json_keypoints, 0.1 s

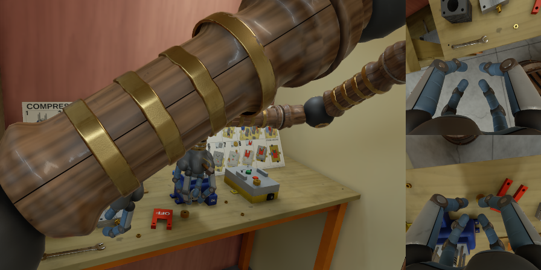R 620 -30 79, -1 -1 -100, 89 45 -1, 38, tips 0 -29 178, 29 0 178, -1 29 179, -29 0 179. L 531 348 164, 40 9 -91, 27 -96 2, 43, tips 0 31 178, 31 0 179, 0 -31 179, -31 0 179. Camera -85 634 601, 69 -66 -29, -66 -74 11
{"right": {"points": [621.2, -29.2, 198.5, 594.3, -43.6, 78.9, 646.0, -17.2, 78.1], "thumb": [0.0, -29.1, 178.5], "index": [28.6, -0.5, 178.5], "middle": [-0.5, 28.6, 178.6], "ring": [-28.8, 0.3, 178.6]}, "left": {"points": [483.8, 336.6, 273.4, 539.9, 317.7, 164.4, 522.6, 378.3, 163.2], "thumb": [0.0, 31.2, 178.5], "index": [31.4, 0.0, 179.0], "middle": [0.0, -31.4, 179.0], "ring": [-31.5, 0.0, 178.7]}}

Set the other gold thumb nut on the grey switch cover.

{"right": {"points": [624.8, -10.9, 180.7, 597.6, -21.7, 60.7, 651.8, -0.8, 60.6], "thumb": [0.0, -29.2, 178.5], "index": [28.8, -0.5, 178.7], "middle": [-0.4, 29.0, 178.8], "ring": [-28.9, 0.2, 179.3]}, "left": {"points": [483.7, 336.4, 273.5, 539.8, 317.4, 164.5, 522.5, 378.0, 163.2], "thumb": [0.0, 31.5, 178.6], "index": [31.7, 0.0, 179.1], "middle": [0.0, -31.7, 179.1], "ring": [-31.3, 0.0, 178.9]}}
